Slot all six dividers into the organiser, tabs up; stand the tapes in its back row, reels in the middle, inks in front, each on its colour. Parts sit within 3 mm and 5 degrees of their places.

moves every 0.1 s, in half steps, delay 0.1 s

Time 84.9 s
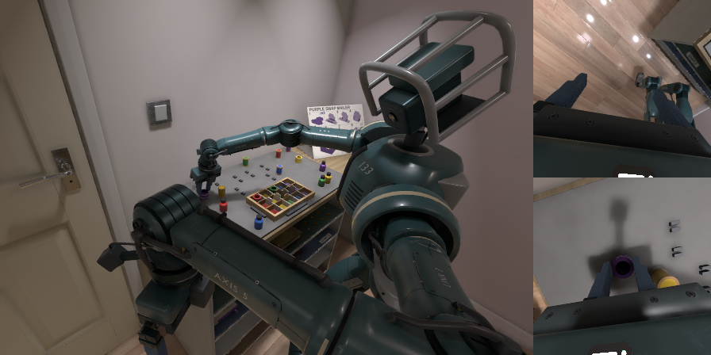C531 R448651468480596519570500572034e530582473 L479602305500600499527501596110e545553269

R500490500
R503476500
R515450505500502500500
R532428512
R557424521500502500500
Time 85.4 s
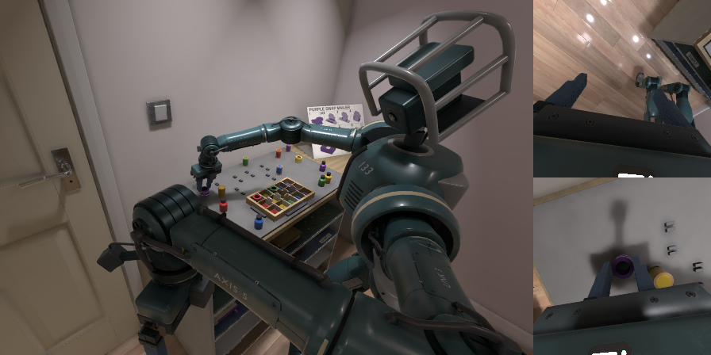C531 R449645468480596520570500571034e532578476 L479602305500600499527501596110e545553269

R579436528499504499500e554440586
R593462532499506499500e564452585
R600484533499506499500
R600498533499506499500
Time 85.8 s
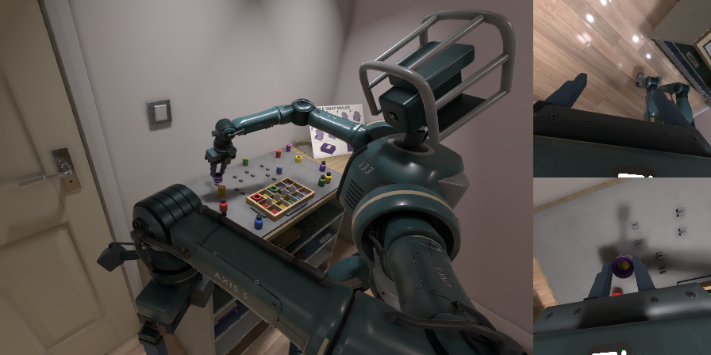C531 R464632474480596520572500569034e543566494 L479602305500600499527501596110e545553269

R599502535499506499500
R602504535500506497500
R602502535
R599502535499504499500
